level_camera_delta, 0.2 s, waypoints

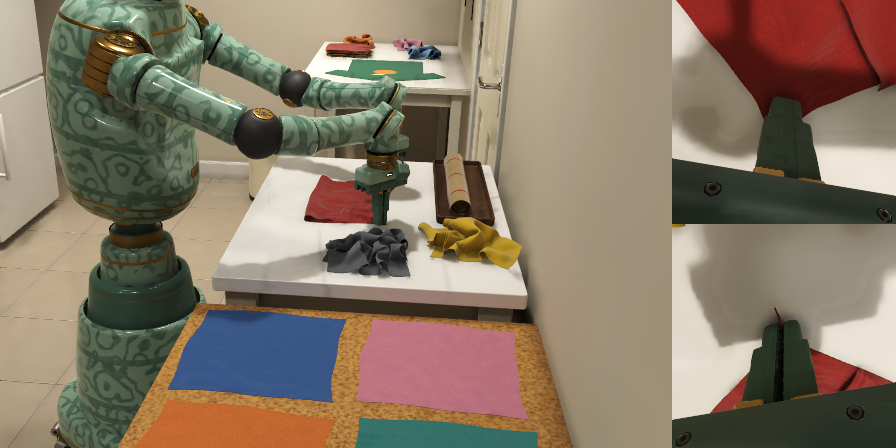R 105 617 1523, 1 100 0, -77 1 -64, 3. L 129 609 1742, 1 100 0, -59 0 81, 0. Base. Camera 1461, 1 38 92, 100 -2 0

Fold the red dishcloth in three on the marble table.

R500503500500500500503 L501497500500500500500 B500500500
